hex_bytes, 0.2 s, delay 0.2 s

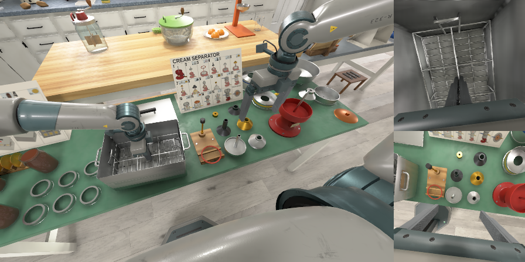R 228 391 387, 0 100 0, 95 0 32, 128. L -215 600 318, 0 100 0, -22 0 98, 3. Base. Camera 651, 0 79 61, 100 0 0

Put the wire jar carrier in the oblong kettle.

800800800800800800000800801811800800800C36800800800
